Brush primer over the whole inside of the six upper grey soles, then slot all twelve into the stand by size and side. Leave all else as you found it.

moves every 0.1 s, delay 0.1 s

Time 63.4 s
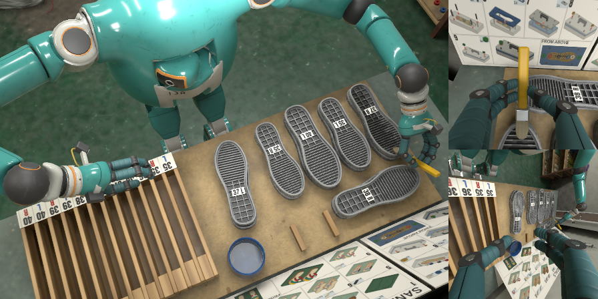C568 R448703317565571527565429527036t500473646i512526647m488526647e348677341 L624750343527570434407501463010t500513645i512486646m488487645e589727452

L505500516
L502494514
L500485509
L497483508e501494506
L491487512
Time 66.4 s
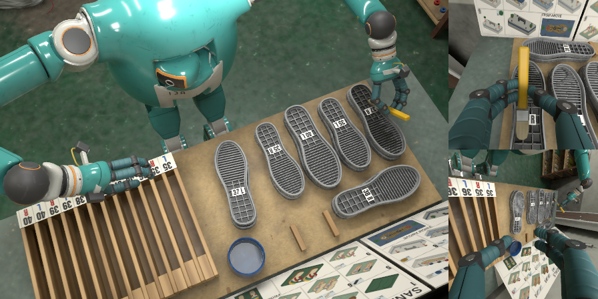C568 R448703317565571527565429527036t500473646i512526647m488526647e348676341 L611750380527569433407500463010t500513645i512486646m488487645e574731488

L517501468499500499500
L520501470
L522501471
L520501470
L516501469e510502467
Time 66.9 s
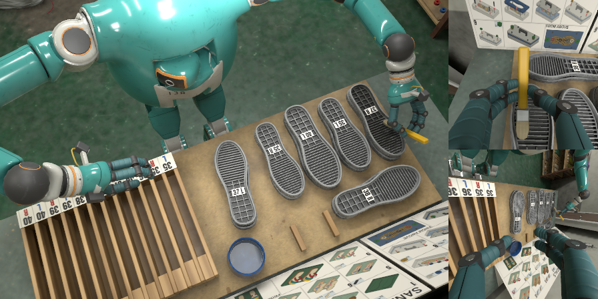C568 R448703317565571527565429527036t500473646i512526647m488526647e348677341 L621751363527569433407501463010t500514645i512486646m488487645e583729472

L510500471e507503469
L505500474
L502499476
L499501479
L496500482i500520490m500516494
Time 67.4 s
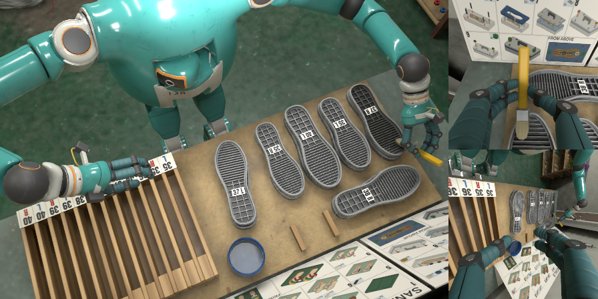C568 R448703317565571527565429527036t500473646i512526647m488526647e348677341 L626751348527569433407501463010t500513645i512486646m488487645e587730456

L492500487
L488501493
L486500499
L485501506
L485500509
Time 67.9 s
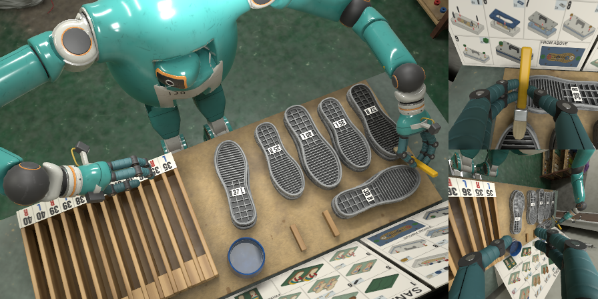C568 R448703317565571527565429527036t500473646i512526647m488526647e348677341 L621750343528569433407501463010t500513645i512487646m488486646e587730452

L490492508
L495483504e502495501
L498478501e504493497
L496479498e504492494
L483482489e504495487
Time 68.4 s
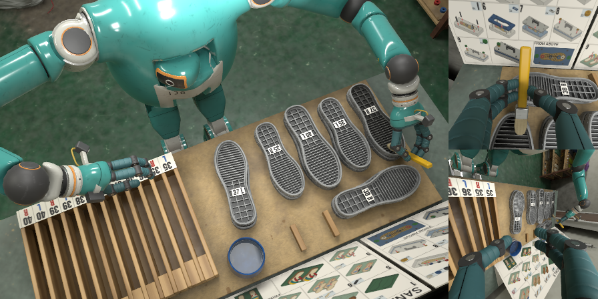C568 R448703317565571527565429527036t500473646i512526647m488526647e348677340 L616744345528569433407501463010t500513645i512487646m488486646e588728454

L468484478499500500500e502500478
L455492470498500499500e499507468
L448494465e495511462
L445498463498500499500e491512456
L446496463497500499500e488511453
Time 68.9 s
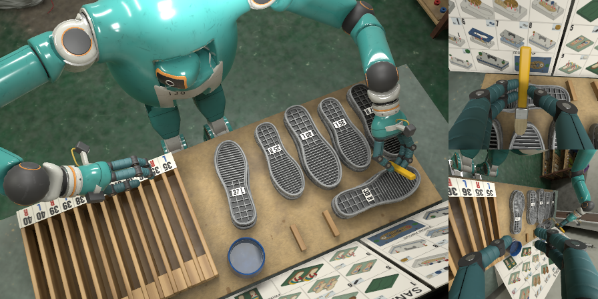C568 R448703317565571527565429527036t500473646i512526647m488526647e348676341 L595738331528567431407501462010t500514645i512487646m488486646e587731436

L445498463e485512451
L445498463498500499500e481510449
L445497463497500499500e477508450
L445498464497500499500t500477489i500518492m500517493e474506451
L445498464498501499500e478494453
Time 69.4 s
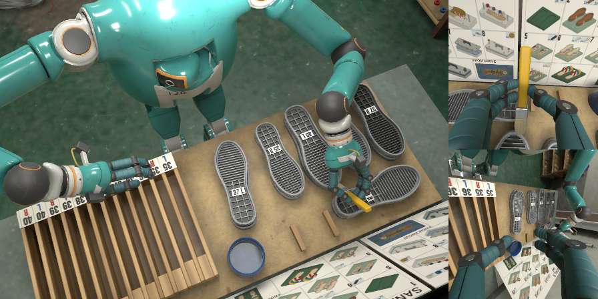C568 R448703317565571527565429527036t500473646i512526647m488526647e348677341 L566736311530563428407500462010t500513645i512487646m488486646e576736409

L445497463498501499500e485477455
L446496463497500499500e488465455
L446499464e484462455
L446499465498500500500e477460455
L445497464497501499500e471458456
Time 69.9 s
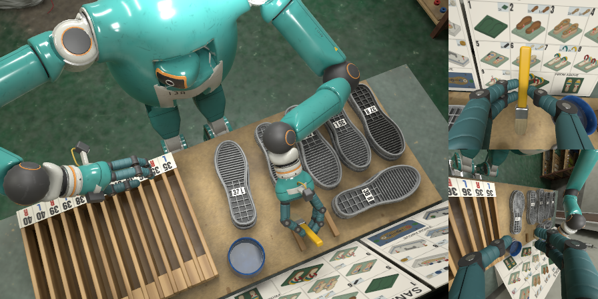C568 R448703317565571527565429527036t500473646i512526647m488526647e348677341 L536735291531559426407501462010t500513645i512487646m488486646e566719384

L447498466498501499500e466458459
L452499469498500500500e463460465
L465497477498500500500e469469476
L478498486e479485487
L490501494
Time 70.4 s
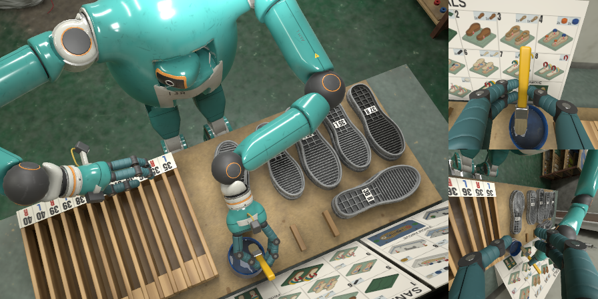C568 R448703317565571527565429527036t500473646i512526647m488526647e348676341 L513733276532555423408501462010t500513645i512487646m488486646e551703369

hold
hold
hold
L500505500
L500511500e499499499
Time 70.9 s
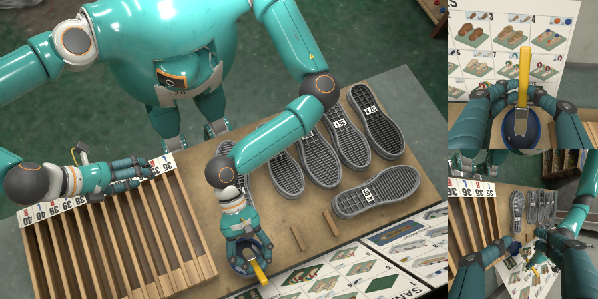C568 R448703317565571527565429527036t500473646i512526647m488526647e348677341 L511734274531556423407500462010t500513645i512487646m488486646e549702368

L500522500499499500500e499500499
L500529500e497502499
L499534500499499501500e496505499
L500530500e496508500
L500521501e498506500
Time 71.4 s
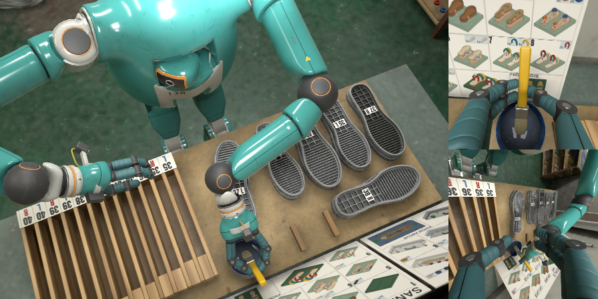C568 R448703317565571527565429527036t500473646i512526647m488526647e348677341 L510748274532555423408499461010t500513645i512487646m488486646e547704367

Le499497499
L500489500e501484498
L501474500e503478498
L501466500
L502465501500499501500
